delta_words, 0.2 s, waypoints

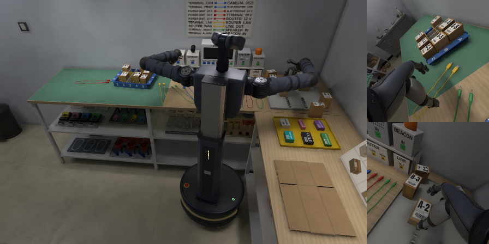R 791 942 1707, -25 97 4, 15 0 99, 89, tips 15 -5 125, 24 99 126, 6 98 125, -10 40 67, -21 39 59. L -170 938 1825, 0 100 2, 98 1 -21, 85, tips 15 3 124, 24 -97 125, 6 -97 126, -10 -40 66, -21 -39 59. Base. Camera 1091, -2 62 78, 100 3 0

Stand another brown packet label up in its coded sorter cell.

R right 1 down 28 open 1i500500500m500500500r500500500l500500500 L right 0 open 4t500502500i500498500m500498500r500500499l500500499 B500500500
